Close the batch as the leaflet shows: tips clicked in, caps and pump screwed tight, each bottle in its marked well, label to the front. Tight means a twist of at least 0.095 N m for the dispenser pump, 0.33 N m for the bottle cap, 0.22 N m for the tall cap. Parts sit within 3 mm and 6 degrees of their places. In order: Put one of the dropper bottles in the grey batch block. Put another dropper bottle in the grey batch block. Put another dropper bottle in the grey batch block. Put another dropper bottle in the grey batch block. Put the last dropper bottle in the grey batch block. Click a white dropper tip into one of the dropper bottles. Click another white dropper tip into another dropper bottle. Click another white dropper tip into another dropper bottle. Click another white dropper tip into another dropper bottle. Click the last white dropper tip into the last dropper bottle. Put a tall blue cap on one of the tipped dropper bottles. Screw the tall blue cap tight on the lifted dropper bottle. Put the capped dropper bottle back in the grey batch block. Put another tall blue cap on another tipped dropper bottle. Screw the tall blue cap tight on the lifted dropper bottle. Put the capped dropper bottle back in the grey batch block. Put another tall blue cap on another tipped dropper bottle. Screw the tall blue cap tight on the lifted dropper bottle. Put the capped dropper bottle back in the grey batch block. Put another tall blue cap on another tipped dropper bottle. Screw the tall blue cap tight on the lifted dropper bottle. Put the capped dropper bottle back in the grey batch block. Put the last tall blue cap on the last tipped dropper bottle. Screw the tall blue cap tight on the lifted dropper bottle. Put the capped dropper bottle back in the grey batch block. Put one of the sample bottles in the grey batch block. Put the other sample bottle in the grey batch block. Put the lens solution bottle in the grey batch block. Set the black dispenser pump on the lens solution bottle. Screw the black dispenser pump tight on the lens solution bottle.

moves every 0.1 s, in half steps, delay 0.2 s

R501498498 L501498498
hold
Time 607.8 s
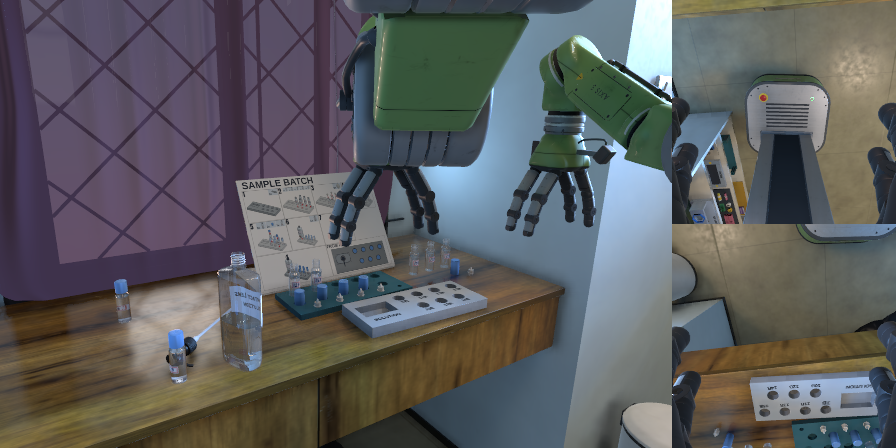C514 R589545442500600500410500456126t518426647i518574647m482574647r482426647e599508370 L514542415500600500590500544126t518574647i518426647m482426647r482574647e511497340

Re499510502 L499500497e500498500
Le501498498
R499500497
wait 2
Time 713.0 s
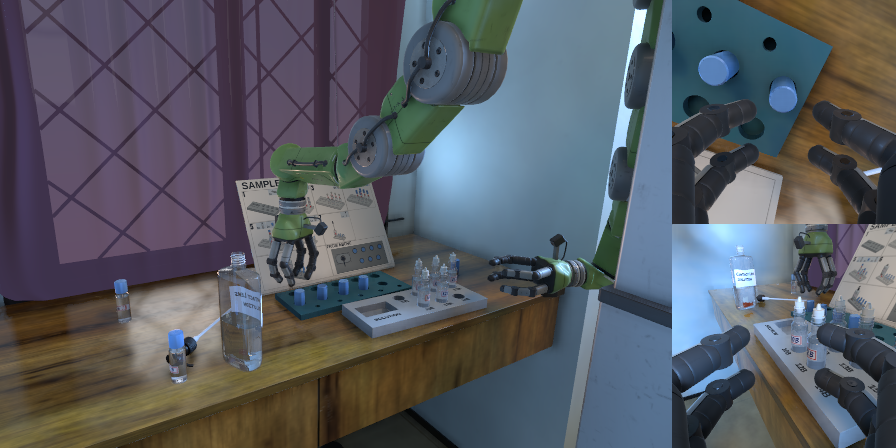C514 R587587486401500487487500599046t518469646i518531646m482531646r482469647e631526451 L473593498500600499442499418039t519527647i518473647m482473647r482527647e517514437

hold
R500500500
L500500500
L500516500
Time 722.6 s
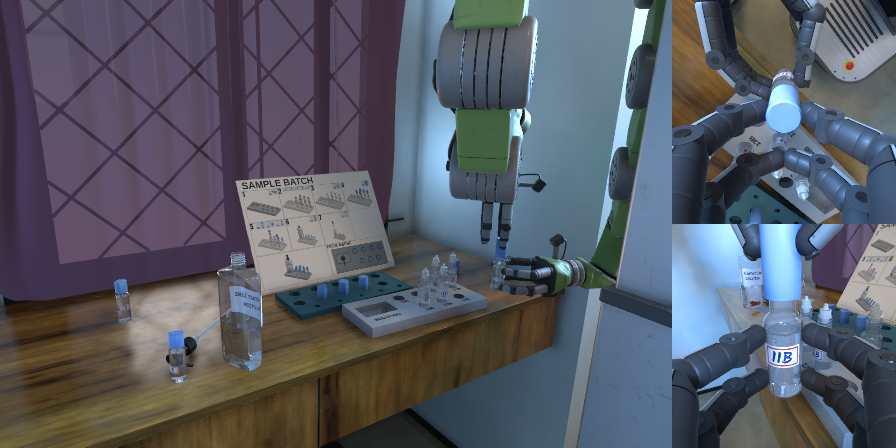C514 R587587486401500485485500599023t518481647i518520647m482519647r482481648e631526452 L581567487501600500474500403017t518516646i518483647m482495642r482506642e551520418

Rt500516493i500476490m500478490r500525489 Li499525489
Li499525489r500490495
Rt500514494r500523490 Li499525489
Li499525489
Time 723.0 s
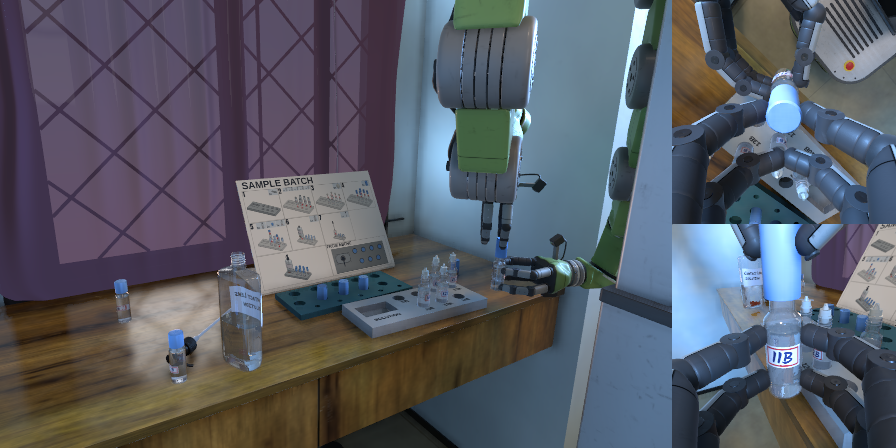C514 R587587486401500485485500599020t518482646i518518646m482518646r482482646e631526452 L581567487501600500474500403017t518516646i518483647m482495642r482506642e551520418

L502498501500528500500i499525489
L505498507500572500500i498525489
L508500511500602500500i498525489
L512500511500610500500i498525489
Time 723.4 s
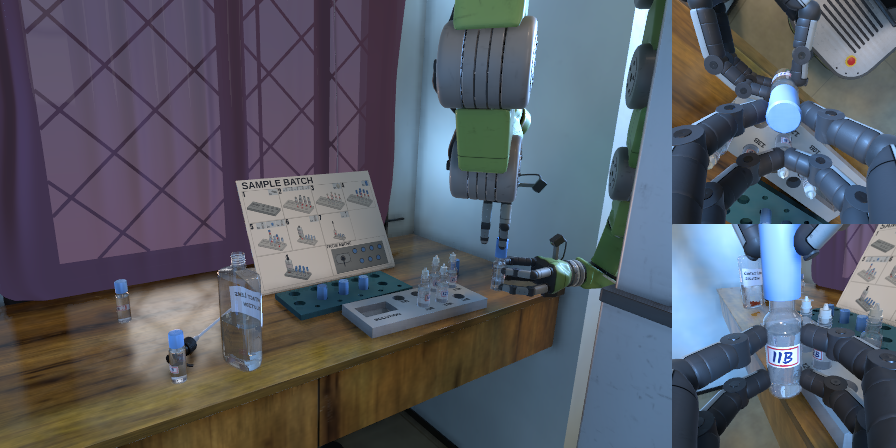C514 R587587486401500486486500599020t518482646i518518646m482518646r482483646e631526452 L581567488500600500461500408017t518516646i518483647m482495642r482506642e551519418

L514500508500612500500i498525489
L515498506500612500500i498525489
L515498501500612500500i498525489
L517500498501612498500i498525489
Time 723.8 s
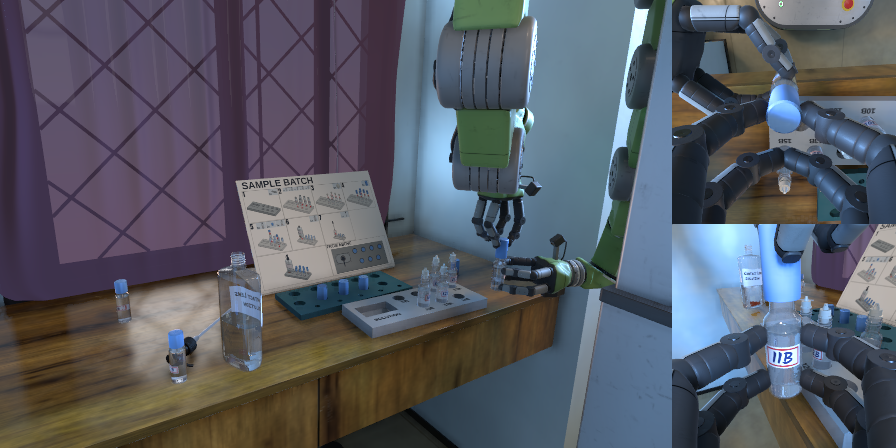C514 R587587486401500485485500599020t518482646i518518646m482518646r482483646e631526452 L584567490500600499407500464017t518516646i518483647m482495642r482506642e552517421

L517500493501612498500i498525489
L515500490500612500500i498525489
L514500487500612500500i498525488
L513498484500612500500i498525489
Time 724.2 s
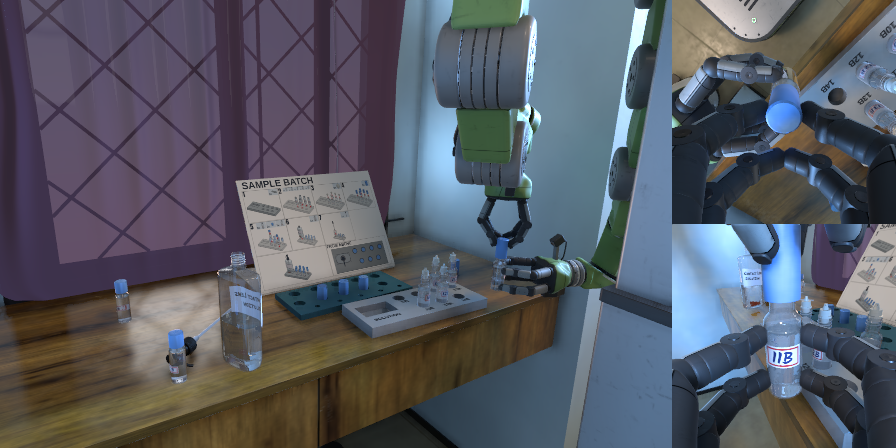C514 R587587486401500485485500599020t518482646i518518646m482518646r482483646e631526452 L588567490500600499409500542017t518516646i518483647m482495642r482506642e554515422

Re500502500 L508498481501612498500i498525489e498484487
L504500480501612498500i498525489
L501500480500612500500i498525489
L499500481500612500500i498525489
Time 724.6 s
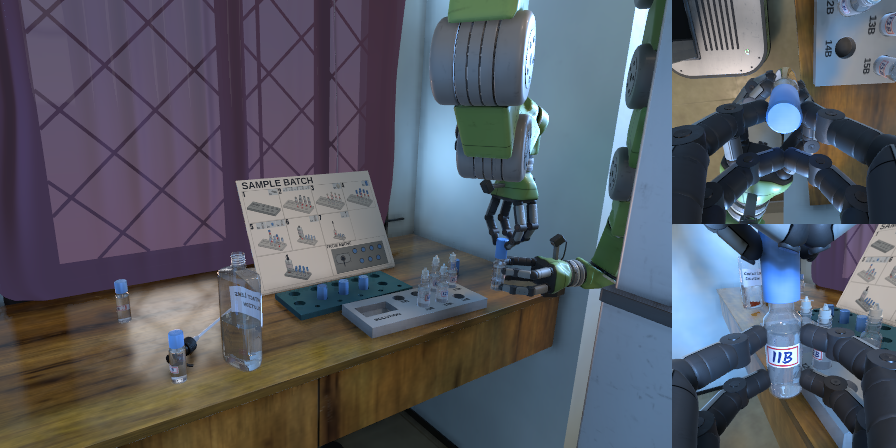C514 R588587486401500485485500599020t518482646i518518646m482518646r482483646e631526452 L590567487500600500468500595017t518516646i518483647m482495642r482506642e554512420

L494500481500612500500i498525489
L492500482500612500500i498525488
L489500483500612500500i498525489
L487500486500612500500i498525489
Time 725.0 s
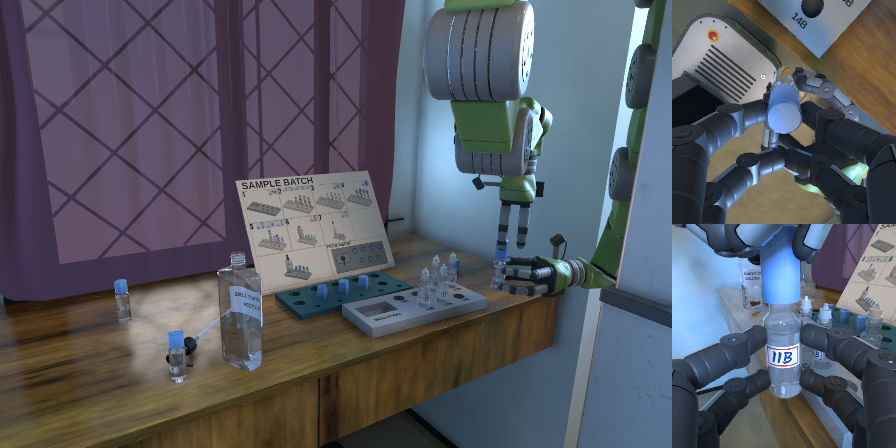C514 R587587486401500485485500599020t518482646i518518646m482518646r482483646e631526452 L590568484499600500547500588017t518516646i518483647m482495642r482506642e552510417

L483500489500612500500i498525489
L481500492501612498500i498525489
L481500497501612498500i498525489
L481500501500612500500i498525489
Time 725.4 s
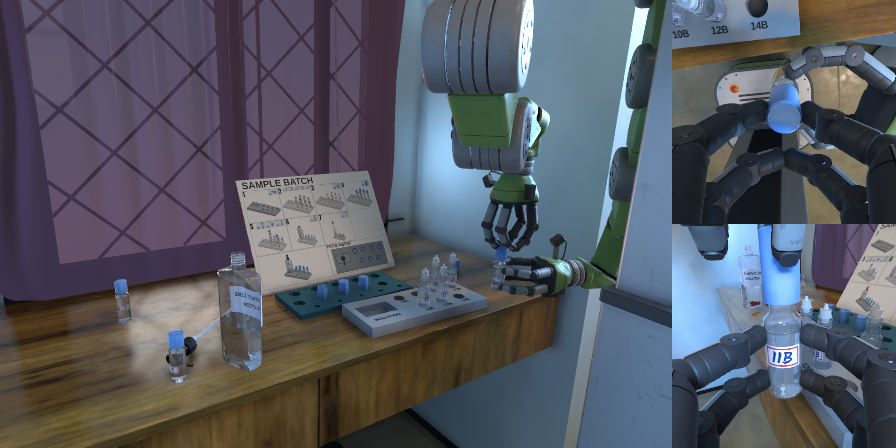C514 R587587486401500485485500599020t518482646i518518646m482518646r482483646e631526452 L587568481500600500596500527017t518516646i518483647m482495642r482506642e550508414

Re500502500 L484500505500612500500i498525489e497478501
L486500506500612500500i498525489
L488500505502586501500i498525489
L495500502502542501500i498525489
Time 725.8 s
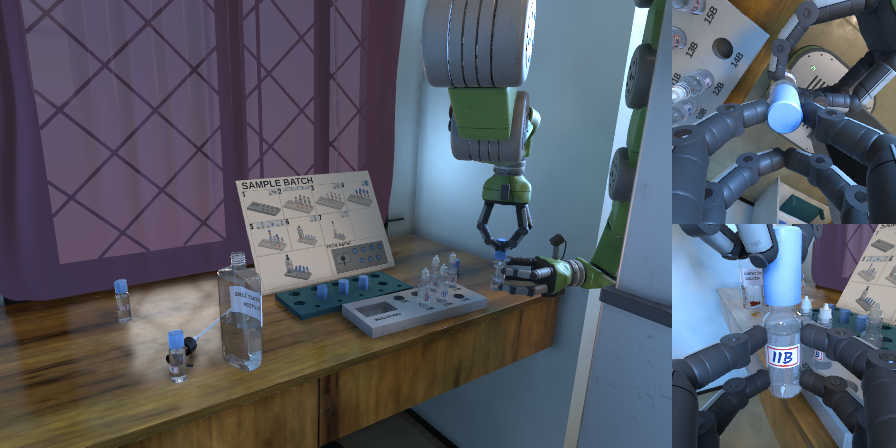C514 R587587486401500486486500599020t518482646i518518646m482518646r482482646e631526452 L583568482501600500586500449017t518516647i518483647m482495642r482506642e549505413

L498500499500510500500i498525489
Li498525489
Li498524489
Lt500492497i499512496m500505498r500495498
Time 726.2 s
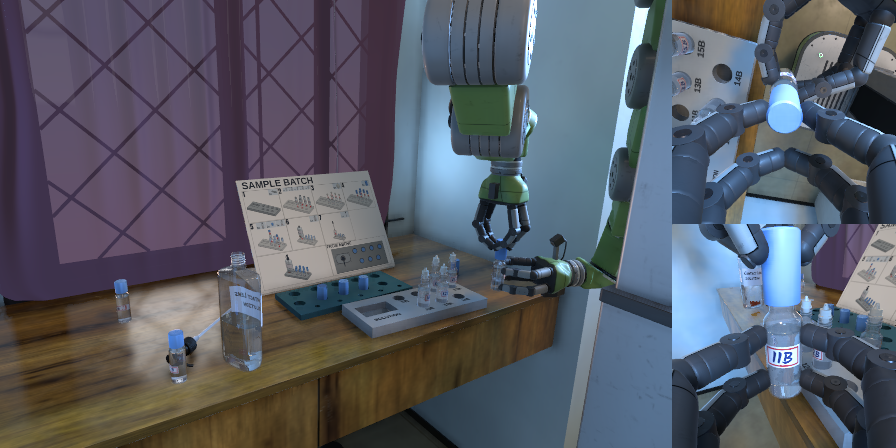C514 R587587486401500485485500599020t518482646i518518646m482518646r482482646e631526452 L582568483500600500568500427017t518516647i518483647m482495642r482506642e549503413

Lt500501500i500500501m500500501r500500501
Li500499500m500499500r500501500
Lt500501500i500498500m500498500r500502500
Lt500501499i500498499m500498499r500502499
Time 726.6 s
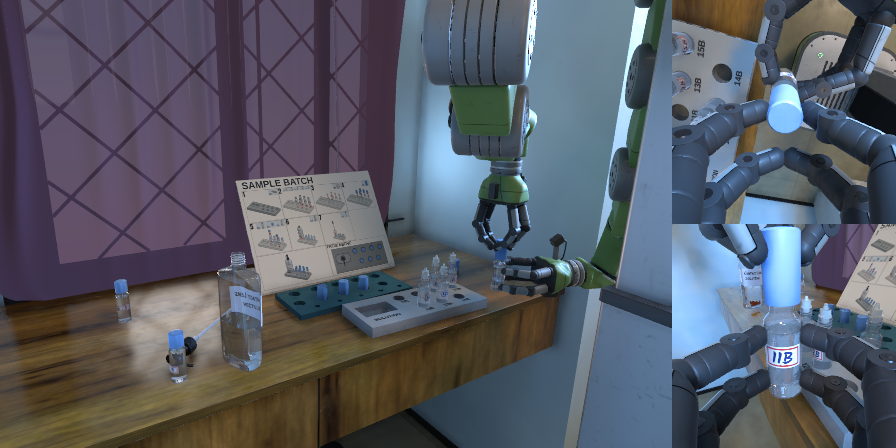C514 R587587486401500485485500599020t518482646i518518646m482518646r482483646e631526452 L582568483500600500568500427020t518518647i518482647m482494643r482507643e549503413

Lt500503500i500497500m500497500r500503500
Lt500508500i500493500m500488502r500511502
Lt500506500i500495500m500486503r500513503
Lt500503500m500487503r500512503
